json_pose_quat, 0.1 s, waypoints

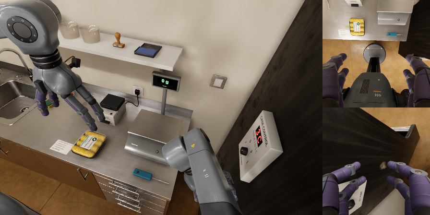R 386 -562 307, -1 -71 -71, -25 69 -68, 69, tips 22 -50 176, 22 39 176, -22 39 176, -22 -39 176. L 370 -29 554, 0 0 -100, 0 -100 0, 151, tips 22 88 176, 22 -88 176, -22 -88 176, -22 88 176. Camera 112 -382 938, 70 18 -69, 30 -95 6
{"right": {"position": [0.386, -0.562, 0.307], "rotation": [0.051, 0.114, -0.917, 0.378], "gripper": 0.069, "thumb": [0.022, -0.050, 0.176], "index": [0.022, 0.039, 0.176], "middle": [-0.022, 0.039, 0.176], "ring": [-0.022, -0.039, 0.176]}, "left": {"position": [0.370, -0.029, 0.554], "rotation": [0.001, 1.000, 0.001, 0.000], "gripper": 0.151, "thumb": [0.022, 0.088, 0.176], "index": [0.022, -0.088, 0.176], "middle": [-0.022, -0.088, 0.176], "ring": [-0.022, 0.088, 0.176]}}

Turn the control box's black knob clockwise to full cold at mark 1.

{"right": {"position": [0.397, -0.564, 0.292], "rotation": [0.054, 0.119, -0.905, 0.404], "gripper": 0.057, "thumb": [0.022, -0.042, 0.176], "index": [0.022, 0.031, 0.176], "middle": [-0.022, 0.031, 0.176], "ring": [-0.022, -0.031, 0.176]}, "left": {"position": [0.369, -0.030, 0.555]}}
